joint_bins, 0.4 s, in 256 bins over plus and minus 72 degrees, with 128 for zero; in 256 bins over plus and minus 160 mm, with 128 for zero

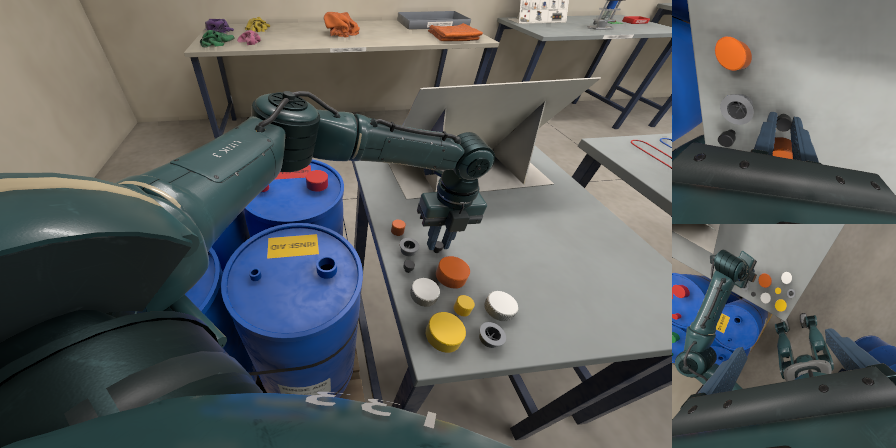R joints 151 -11 -131 50 -15 103 -135, 414 46 478, 0 0 -100, 0 -100 0, 110. L joints 83 26 -99 68 89 -76 87, 564 165 27, 0 0 -100, 70 -71 0, 21. Torso joints 418. Base. Head 40 44. Camera 92 53 499, 55 46 -69, 64 -77 0

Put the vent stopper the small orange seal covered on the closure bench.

128 128 128 127 128 128 128 255 127 128 128 127 128 128 128 2 128 128 128 128 128 128
